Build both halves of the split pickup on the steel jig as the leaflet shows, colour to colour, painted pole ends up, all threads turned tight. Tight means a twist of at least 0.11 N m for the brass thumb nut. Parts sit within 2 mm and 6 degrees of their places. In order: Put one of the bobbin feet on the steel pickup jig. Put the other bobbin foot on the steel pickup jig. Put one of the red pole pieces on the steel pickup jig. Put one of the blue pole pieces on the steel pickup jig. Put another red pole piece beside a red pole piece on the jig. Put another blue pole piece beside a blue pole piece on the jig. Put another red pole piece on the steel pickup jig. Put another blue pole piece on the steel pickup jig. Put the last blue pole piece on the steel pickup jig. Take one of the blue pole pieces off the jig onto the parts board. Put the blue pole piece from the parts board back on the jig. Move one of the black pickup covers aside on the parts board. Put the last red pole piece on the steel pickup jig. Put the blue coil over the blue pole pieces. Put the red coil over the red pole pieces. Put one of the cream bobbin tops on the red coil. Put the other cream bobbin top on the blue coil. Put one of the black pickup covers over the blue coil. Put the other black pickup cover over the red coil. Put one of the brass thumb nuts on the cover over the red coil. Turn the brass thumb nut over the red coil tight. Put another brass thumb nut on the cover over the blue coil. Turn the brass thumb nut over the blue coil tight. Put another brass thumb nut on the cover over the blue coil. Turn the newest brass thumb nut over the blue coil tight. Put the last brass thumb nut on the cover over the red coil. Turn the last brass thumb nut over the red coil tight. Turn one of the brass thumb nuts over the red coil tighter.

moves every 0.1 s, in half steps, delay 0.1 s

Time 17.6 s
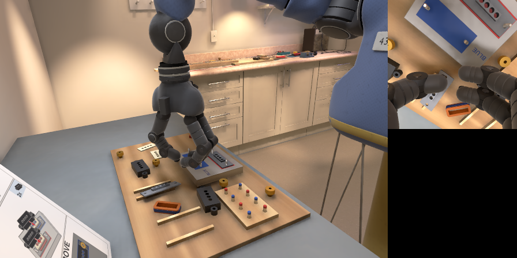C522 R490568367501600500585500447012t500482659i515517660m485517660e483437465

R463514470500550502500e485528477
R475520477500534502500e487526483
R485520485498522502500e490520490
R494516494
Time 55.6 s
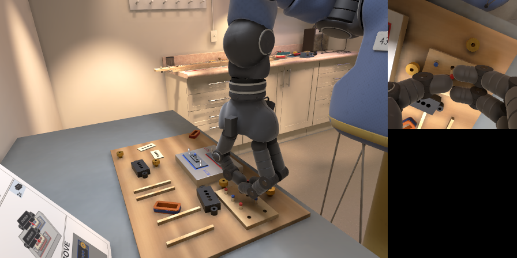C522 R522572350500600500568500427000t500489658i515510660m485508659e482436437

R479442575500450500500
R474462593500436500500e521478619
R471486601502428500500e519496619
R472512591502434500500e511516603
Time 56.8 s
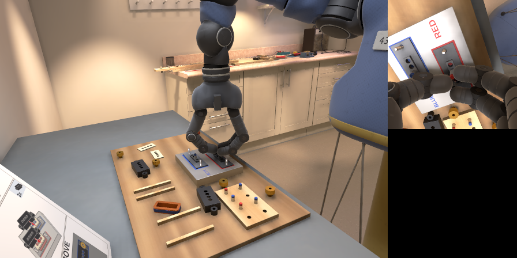C522 R512571383500600500600500497000t500489658i515510660m485508659e485437476

hold
hold
hold
hold
hold
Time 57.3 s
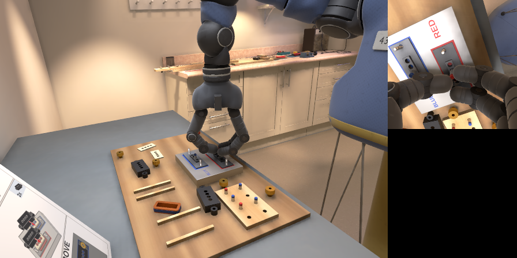C522 R512571383500600500600500497000t500489658i515510660m485508659e485437476

hold
R504500498
R504502498
R502502500
R502502500
R502502498
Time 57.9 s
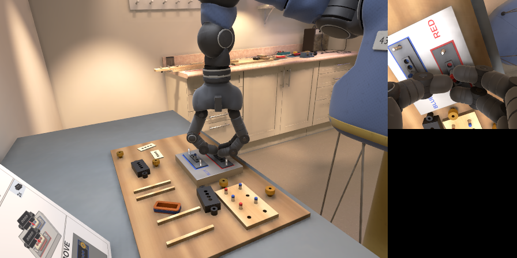C522 R512572383500600500600500497000t500489658i515510660m485508659e485438476

hold
hold
R504498500
hold
hold
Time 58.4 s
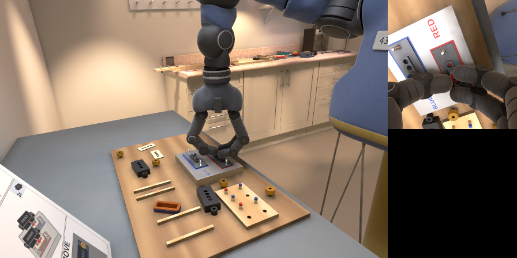C522 R512572383500600500600500497000t500489658i515510660m485508659e485438475

hold
R502500498
hold
Rt500501500i500499500
Rt500499500i500501500m500501500
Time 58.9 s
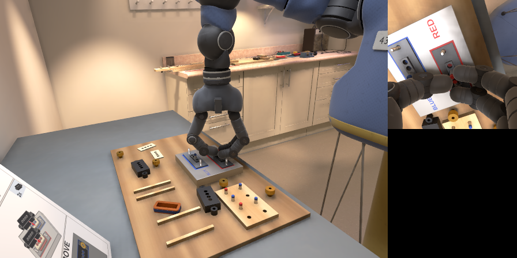C522 R512572383500600500600500497000t500489658i515510660m485508659e485438475

Rt500497500i500502500m500503500
Rt500496500i500504500m500504500
Rm500504500
Rm500504501
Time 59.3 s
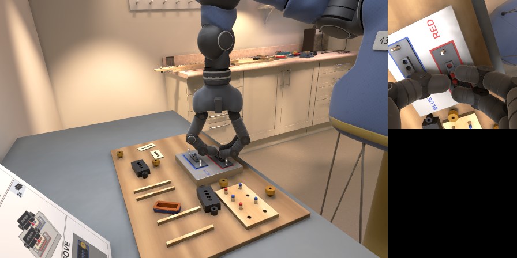C522 R512572383500600500600500497004t500485659i515513660m485511659e485438475

Rt500499500
hold
R502494498m500501500
R502488498
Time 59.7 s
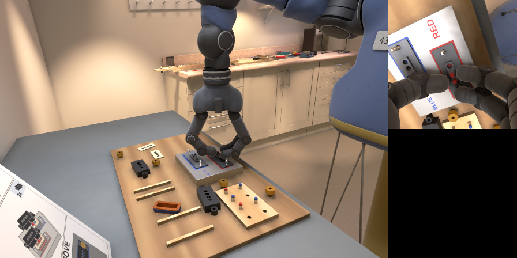C522 R512572383500600500600500497007t500484659i515514660m485514660e485438475

R504482500e510486508
R504480496e508486506
R509478480500510500500e502490490
R514480461500524500500e496490466
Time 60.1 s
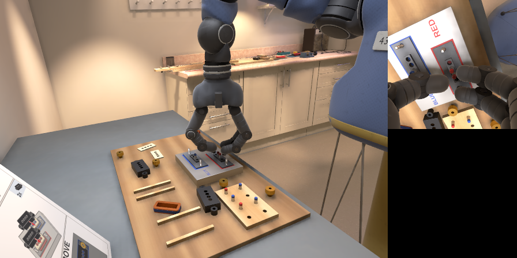C522 R512569382500600500600500496007t500484659i515514660m485514660e486435476

R523484435500542500500e491490432
R532490411500558500500e486494405
R537498396500566500500e485502387
R537504390500570500500e485508381
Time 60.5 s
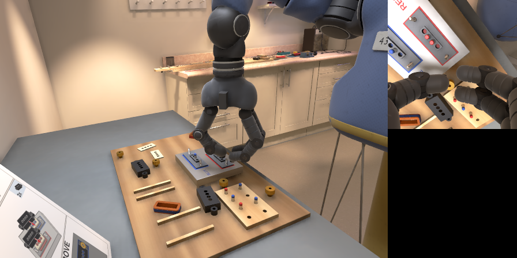C522 R517567366499600500592501461007t500484659i515514660m485514660e484432460

R534512401498564500500e489516395
R530516419498554500500e490522417
R520520447498536500500e490526446
R511524468498520500500e489526471
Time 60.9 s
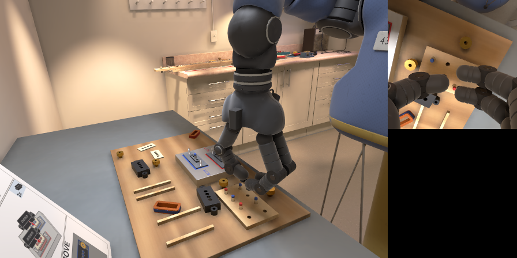C522 R524570346500600501566501425007t500484659i515514660m485514660e482434434

R507518486498510500500
R504510496
hold
hold
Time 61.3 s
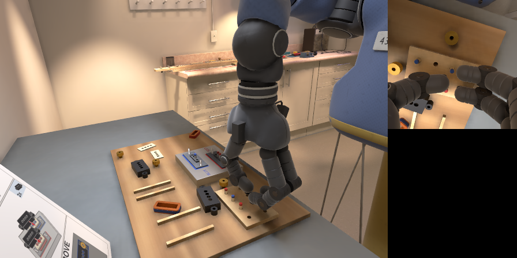C522 R525574344500600500561500421007t500484659i515514660m485514660e481438429

hold
R502506498
R502512498
R500512498
R500508500
